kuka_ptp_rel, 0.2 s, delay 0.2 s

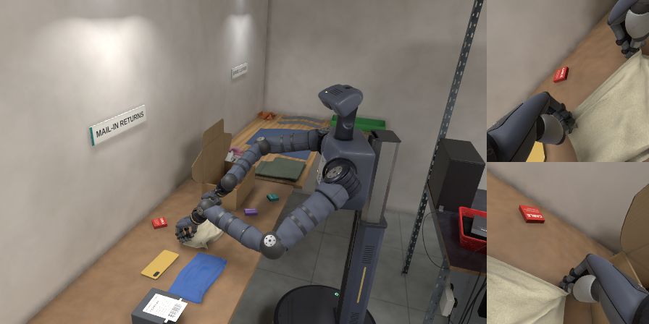R joints 76 13 -98 80 40 -85 103, 612 -44 826, 1 -2 -100, 88 -47 2, 0, tips 14 50 123, 22 52 126, 3 51 125, -13 53 122, -28 55 110. L joints 50 31 -51 79 48 -59 9, 655 163 825, 2 0 -100, -89 45 -2, 0, tips 13 -46 122, 21 -53 125, 3 -51 124, -13 -54 122, -29 -55 110. Torso joints 674. Base. Camera 305 1367 1742, 10 -91 -41, -99 -12 3

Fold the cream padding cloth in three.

R: PTP_REL {A1 -0.11, A2 0.27, A3 0.22, A4 0.12, A5 0.10, A6 0.27, A7 0.13}
R: GRIP(23.1)
R: SET_thumb({thumb_x -0.1, thumb_y -1.6, thumb_z 0.6})
R: SET_index({index_x -0.6, index_y 3.2, index_z -0.7})
R: SET_middle({middle_x 0.1, middle_y 0.2, middle_z -0.2})
R: SET_ring({ring_x 0.8, ring_y 3.0, ring_z 0.1})
R: SET_little({little_x 0.9, little_y 1.8, little_z 0.1})
L: GRIP(24.8)
L: SET_index({index_x -0.9, index_y 1.1, index_z -0.4})
L: SET_middle({middle_x 0.5, middle_y -1.3, middle_z 0.2})
L: SET_ring({ring_x 0.2, ring_y -0.9, ring_z 0.1})
L: SET_little({little_x 0.8, little_y -2.1, little_z -0.9})
